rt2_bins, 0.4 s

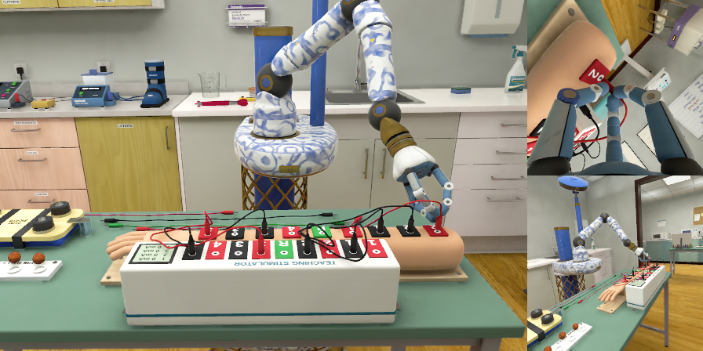R 596 321 938, 70 30 -65, 60 26 76, 7, tips 0 -19 147, 7 2 143, -7 1 142. Base. Camera 1356 -24 1297, -94 -1 -34, -1 100 -2

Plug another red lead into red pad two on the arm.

0 126 128 121 116 159 128 255 128 128 128 128 128 128 128 128 128 128 128 128
